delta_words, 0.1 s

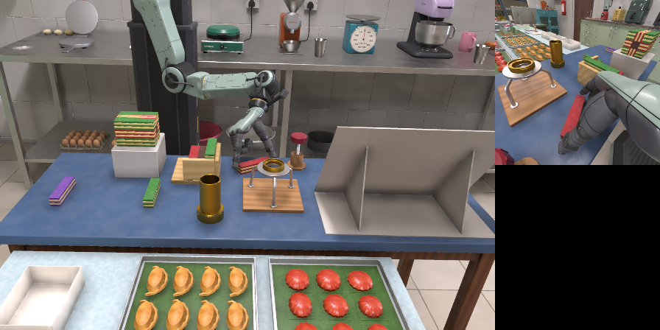R 39 571 1100, 26 86 -45, -86 0 -50, 83, tips 19 -13 147, 19 125 148, 8 53 89, -13 48 79. Base. Camera 602, 2 47 88, 100 -3 0

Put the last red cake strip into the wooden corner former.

R right 0 tipaway 0 close 7t500508501i500497501m500500500r500500500 B500500500
